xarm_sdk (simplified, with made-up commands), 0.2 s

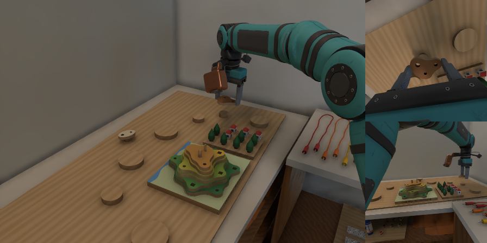R 919 -284 43, 0 0 -100, -95 -30 0, 74. Camera 184 407 503, 73 -49 -49, -56 -83 -1
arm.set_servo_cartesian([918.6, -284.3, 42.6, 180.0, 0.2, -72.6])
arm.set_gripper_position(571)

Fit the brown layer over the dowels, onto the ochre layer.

arm.set_servo_cartesian([900.9, -259.4, 83.0, 179.9, 0.2, -88.6])
arm.set_gripper_position(494)
